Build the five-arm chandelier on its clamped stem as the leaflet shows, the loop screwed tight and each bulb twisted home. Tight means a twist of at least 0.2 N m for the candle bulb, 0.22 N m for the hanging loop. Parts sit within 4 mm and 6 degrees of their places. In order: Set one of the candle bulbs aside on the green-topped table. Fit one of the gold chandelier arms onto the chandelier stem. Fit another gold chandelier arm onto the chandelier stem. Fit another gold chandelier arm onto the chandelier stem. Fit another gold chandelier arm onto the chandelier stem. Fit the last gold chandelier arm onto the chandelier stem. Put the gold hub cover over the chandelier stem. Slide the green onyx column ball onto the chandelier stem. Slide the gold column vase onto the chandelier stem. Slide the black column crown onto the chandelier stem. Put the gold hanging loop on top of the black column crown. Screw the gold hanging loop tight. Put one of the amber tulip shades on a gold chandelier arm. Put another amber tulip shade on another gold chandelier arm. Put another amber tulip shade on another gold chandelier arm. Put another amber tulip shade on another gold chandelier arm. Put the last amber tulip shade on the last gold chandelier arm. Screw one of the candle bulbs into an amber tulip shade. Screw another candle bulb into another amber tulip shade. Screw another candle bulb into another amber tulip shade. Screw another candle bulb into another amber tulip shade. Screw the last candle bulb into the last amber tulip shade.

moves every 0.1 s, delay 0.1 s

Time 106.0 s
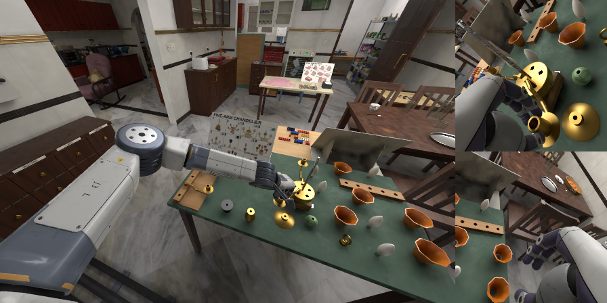C539 R658573297507600506576491565034t515522624i524571625m506572625r490540566l479539560e635550197 L553629336505600507412508453015t515470624i525438625m506441624r490457556l478458551e451554317 E500540

hold
hold
L498499499
L497498498500499500500
L497497498i497512496m500502499
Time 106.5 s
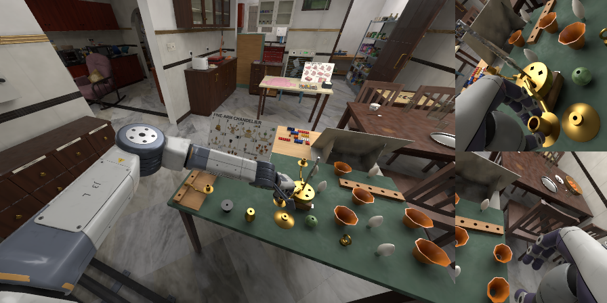C539 R658573297507600506576491565034t515522624i524571625m506572625r490540566l479539560e635550197 L553629335505600507412508453015t515470624i525438625m506441624r490457556l478458551e451554317 E500540

L498498499
L499501501
L501504502
hold
